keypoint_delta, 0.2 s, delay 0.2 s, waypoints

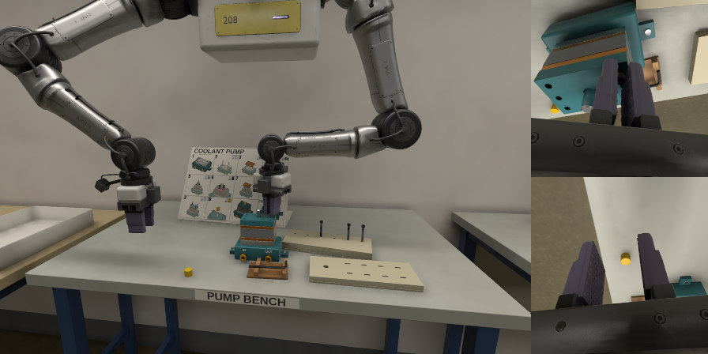R -304 250 641, 0 100 0, 4 0 100, 34. L 17 250 748, 1 100 0, 84 -1 -55, 9. Base. Camera 1240, 0 21 98, 100 1 0

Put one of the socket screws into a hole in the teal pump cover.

R501499500499501501500501501 L502501501489501503504500494 B500500500
